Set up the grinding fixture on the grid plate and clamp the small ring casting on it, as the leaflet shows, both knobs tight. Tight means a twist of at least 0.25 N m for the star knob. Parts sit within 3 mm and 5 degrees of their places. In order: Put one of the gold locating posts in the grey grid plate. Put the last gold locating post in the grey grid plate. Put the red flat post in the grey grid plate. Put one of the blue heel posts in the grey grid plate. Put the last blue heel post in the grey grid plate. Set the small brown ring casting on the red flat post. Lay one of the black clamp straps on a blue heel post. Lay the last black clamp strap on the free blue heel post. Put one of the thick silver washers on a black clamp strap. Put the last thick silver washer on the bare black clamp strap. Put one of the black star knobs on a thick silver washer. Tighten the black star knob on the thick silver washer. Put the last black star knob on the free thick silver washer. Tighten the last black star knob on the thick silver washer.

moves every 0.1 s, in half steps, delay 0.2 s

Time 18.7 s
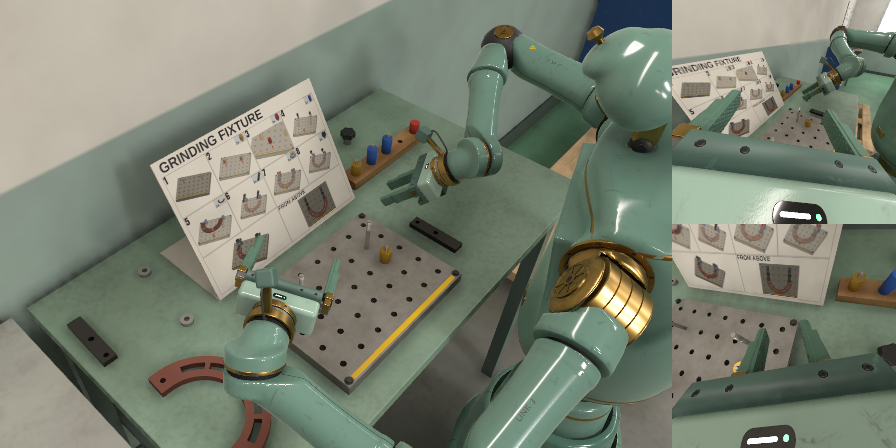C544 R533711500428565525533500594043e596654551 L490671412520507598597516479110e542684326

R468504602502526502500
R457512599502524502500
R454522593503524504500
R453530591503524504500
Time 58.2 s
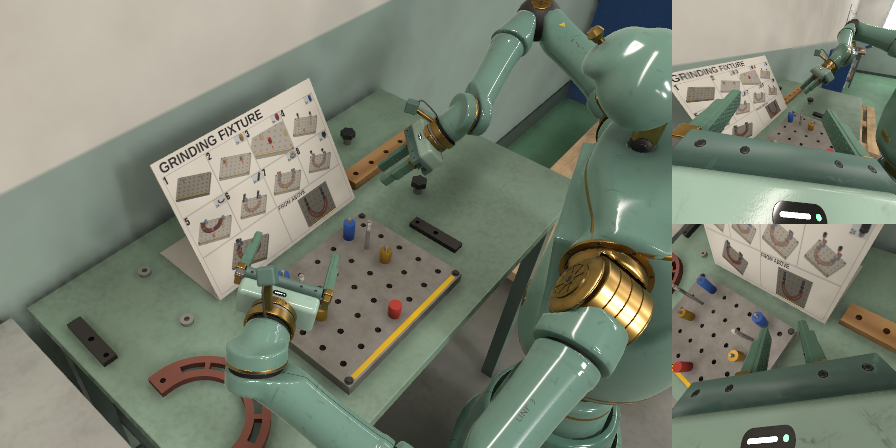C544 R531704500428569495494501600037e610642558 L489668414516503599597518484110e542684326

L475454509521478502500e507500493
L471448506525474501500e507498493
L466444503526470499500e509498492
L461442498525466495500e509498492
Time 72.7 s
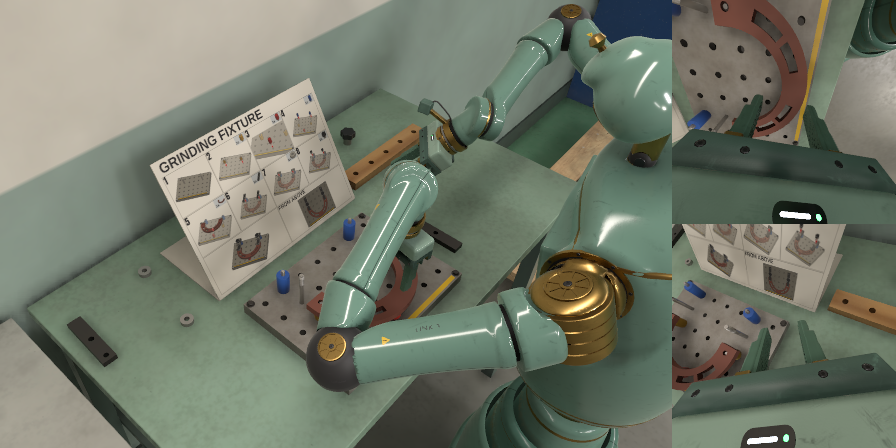C544 R539704503428569508512501599037e630642542 L531710436498600501563502422055e500680374

B498551421
B498552420
B498551422
B497549425
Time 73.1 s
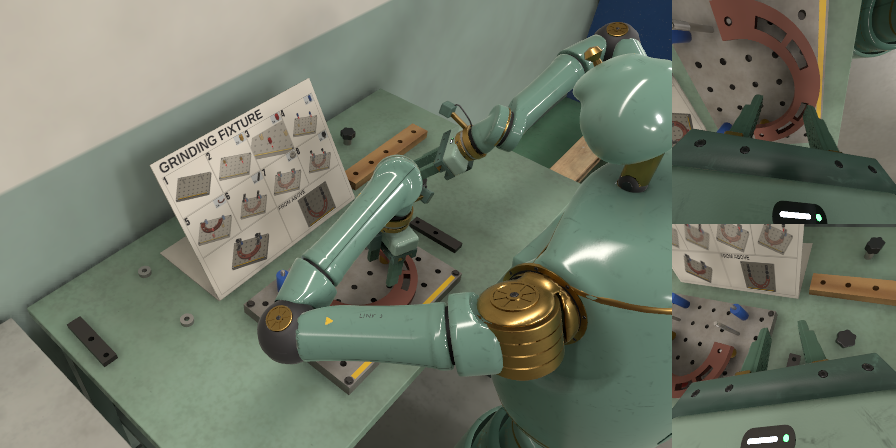C544 R549704503432569524535501594037e647642521 L526710440498600502543502410055e482680387

B497546429
B498543434
B498538442
B498532452
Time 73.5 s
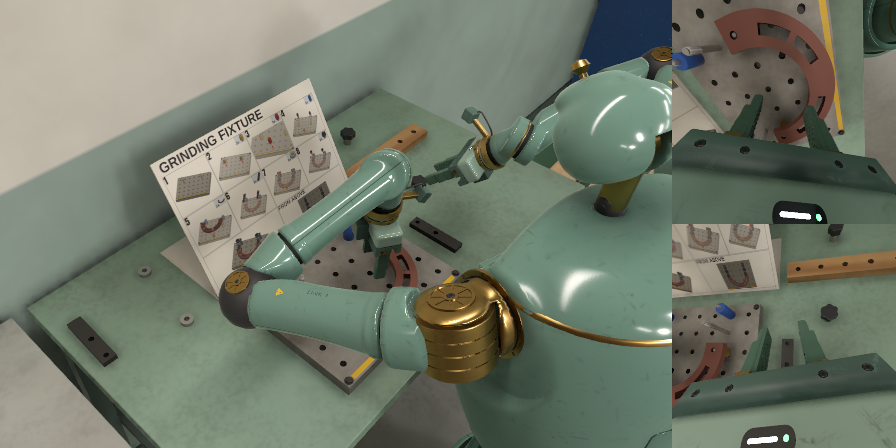C544 R560704501439569539554501584037e659642498 L523710444499600502522502403055e469679402

B498525462
B498518472
B499510484
hold
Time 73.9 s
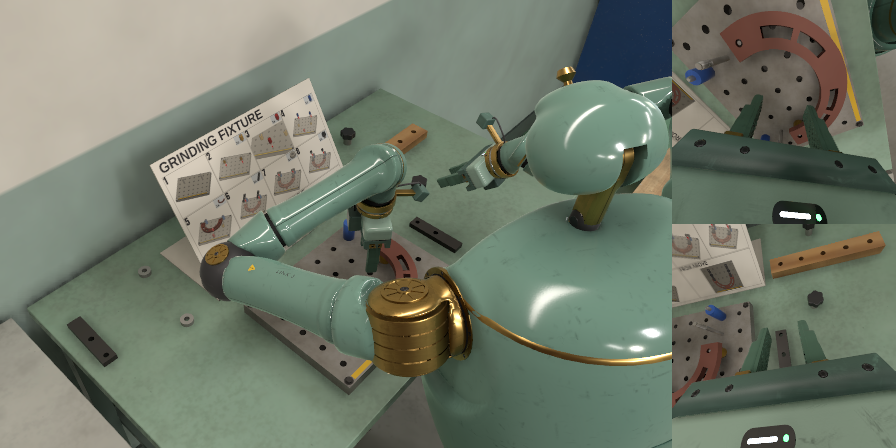C544 R565704499445569546565501576037e663642484 L521711447499600502509502400055e463680412

hold
hold
hold
R486508482 L474500493500488500500
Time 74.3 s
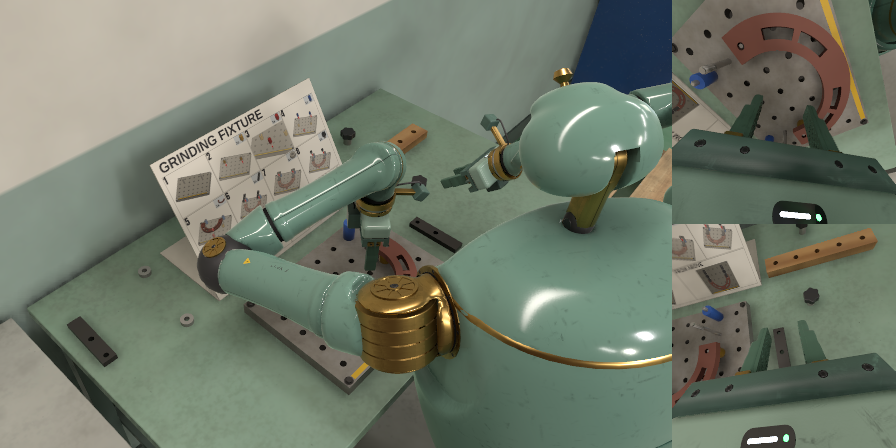C544 R566704499445569547567501575037e663642483 L521711448499600502507502400055e463680413

R473520469502500502500 L448500486500474500495
R476546470502498502500 L431500481500466498500
R486568482502498502513 L427498480500462498500
R494580491503498504500 L427498480500462500500
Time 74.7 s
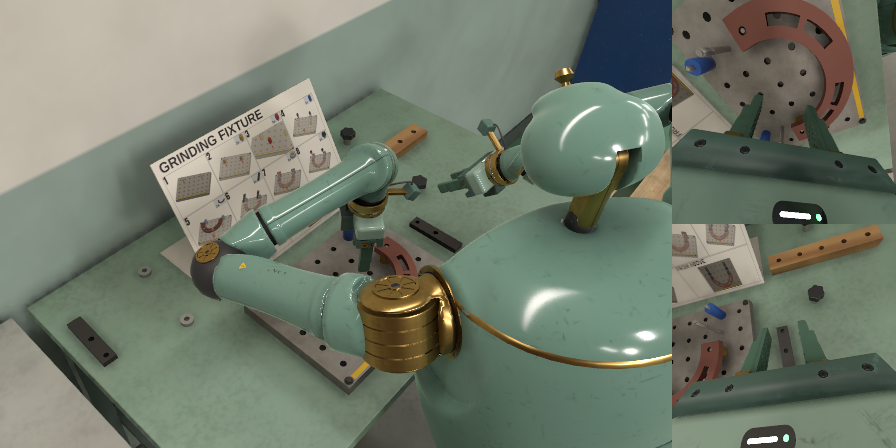C544 R562708495445568548566501575037e658646485 L514711446499600502520502402050e457678404

R496578493 L425500483500462500500
R496558493 L425500481500462500500
R497536495 L424500479500462500500
R499516496 L425498481500462500500
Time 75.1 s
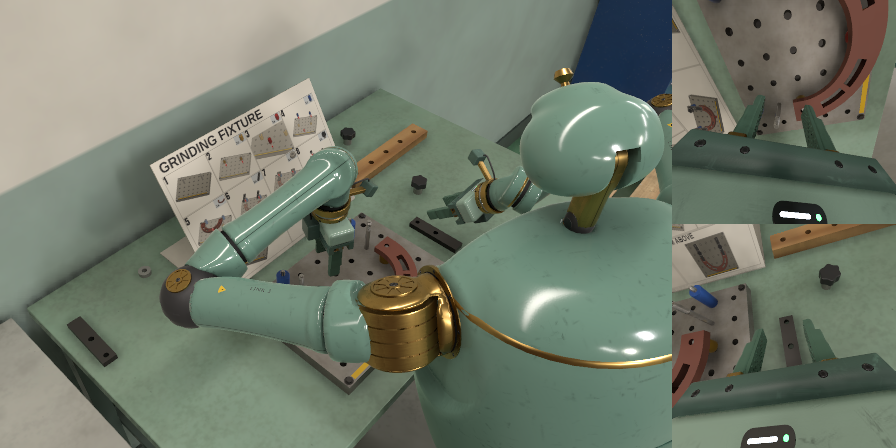C544 R561724493444567548566501575050e655659487 L498711442499600502547502412050e450676388

L425500481498462500500
L425500481498462500500
L425500481500462500500
L425498481500462498500
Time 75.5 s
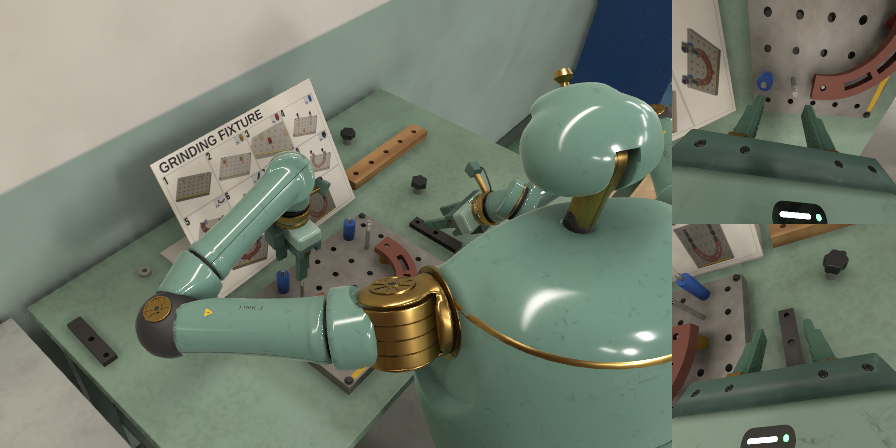C544 R561727493443567548566501575050e654661487 L481711438499600501570501428050e447672374

L425498481500462500500
L425498481500462500500
L425500481500462500500
L425500481500462500500
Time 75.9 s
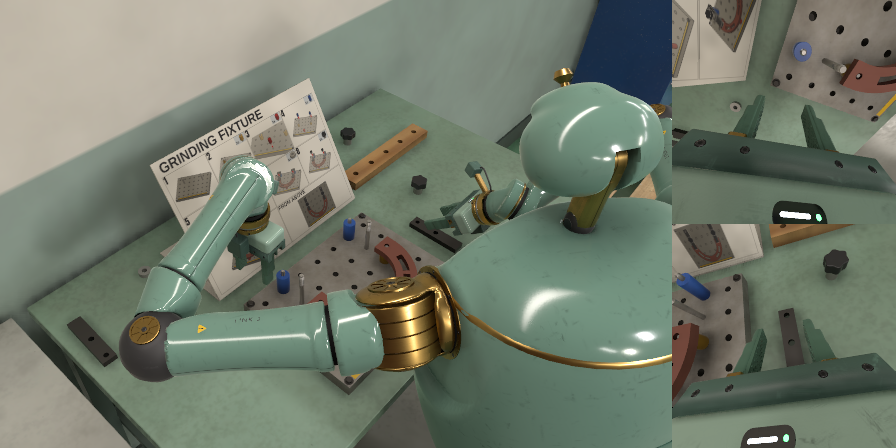C544 R561727493443567548566501576050e654661487 L465711434500600501587501451050e447666363

L425500481500462500500
L425498481500460500500
L425500481500462500500
L425502481500462500500
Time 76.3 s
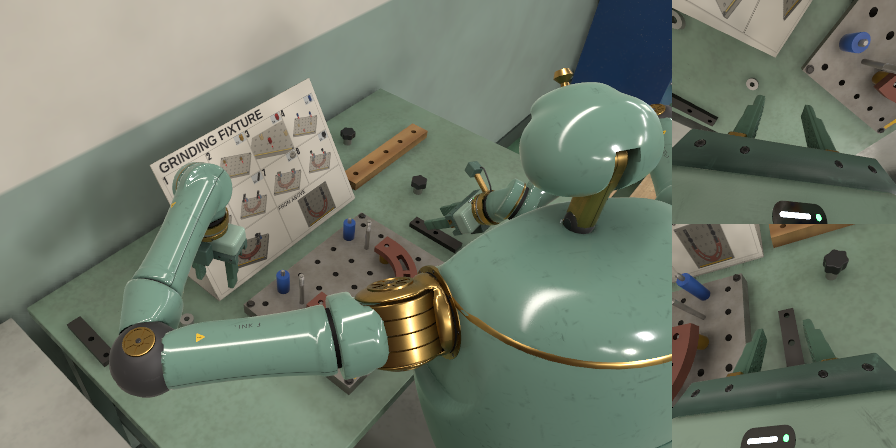C544 R561727493443567548566501576050e654661487 L448711430500600501598500478050e447662357

L427506482500462500500
L429512482500462502500
L429518482498462502500
L429524482498462500500
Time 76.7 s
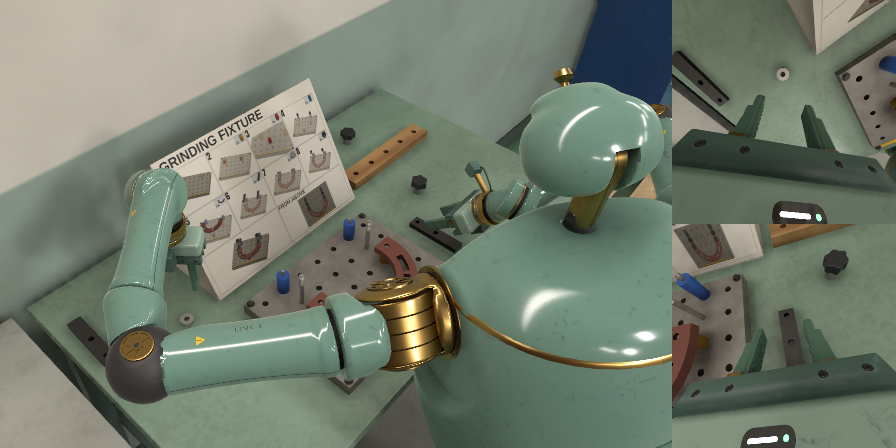C544 R561727493443567548566501576050e654661487 L432712426501600501600499507050e448661354

L431530483500462500500
L433532483500462502500
L433532483500462502500
L433534483500462500500
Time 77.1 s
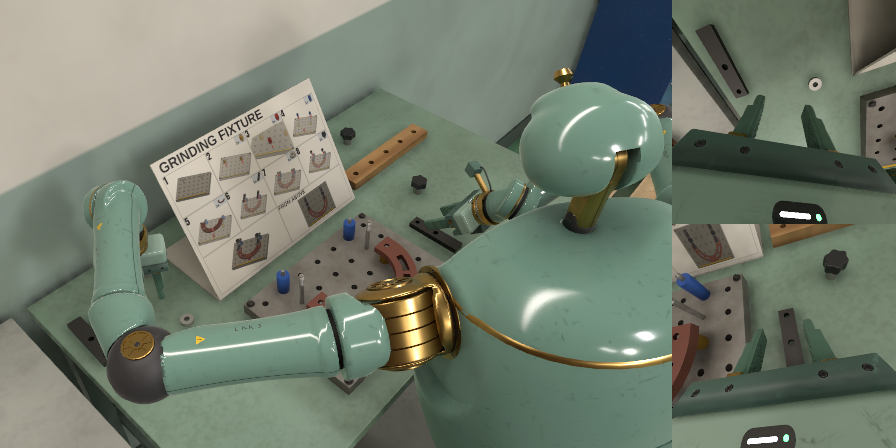C544 R561727493443567548566501576050e654661487 L417718422501600500594499535050e447663356

L432534485500462500500
L430532486498462502500
L434530487498464502500
L451524490500472502500
